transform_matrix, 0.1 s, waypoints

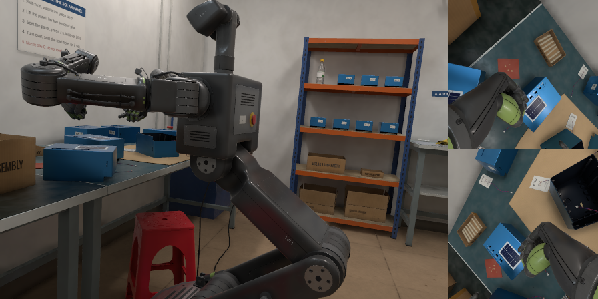R 520 -98 900, 29 80 -52, 40 -60 -70, 0, tips 21 44 80, 17 48 124, 6 43 75, -10 40 66, -22 39 60. L 527 97 910, 29 -81 -51, -40 -59 70, 0, tips 21 -44 80, 17 -48 124, 6 -44 74, -10 -40 66, -23 -39 60. Base. Camera -435 987 965, 40 -91 -12, -91 -41 7
right matrix: 0.869 0.400 0.290 0.520 0.007 -0.597 0.803 -0.098 0.494 -0.696 -0.521 0.900; gripper: 0.000; thumb: 0.021 0.044 0.080; index: 0.017 0.048 0.124; middle: 0.006 0.043 0.075; ring: -0.010 0.040 0.066; little: -0.022 0.039 0.060
left matrix: 0.867 -0.404 0.294 0.527 0.000 -0.589 -0.808 0.097 0.499 0.700 -0.510 0.910; gripper: 0.000; thumb: 0.021 -0.044 0.080; index: 0.017 -0.048 0.124; middle: 0.006 -0.044 0.074; ring: -0.010 -0.040 0.066; little: -0.023 -0.039 0.060
base: 0.000 0.000 0.000

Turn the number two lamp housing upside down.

right matrix: 0.869 0.401 0.290 0.518 0.003 -0.591 0.807 -0.103 0.495 -0.700 -0.515 0.901; thumb: 0.021 0.044 0.081; index: 0.017 0.047 0.124; ring: -0.010 0.039 0.067
left matrix: 0.866 -0.404 0.294 0.525 -0.003 -0.593 -0.805 0.093 0.500 0.697 -0.514 0.912; thumb: 0.022 -0.044 0.081; index: 0.017 -0.049 0.124; middle: 0.006 -0.043 0.074; little: -0.022 -0.039 0.060
base: -0.001 -0.002 0.000
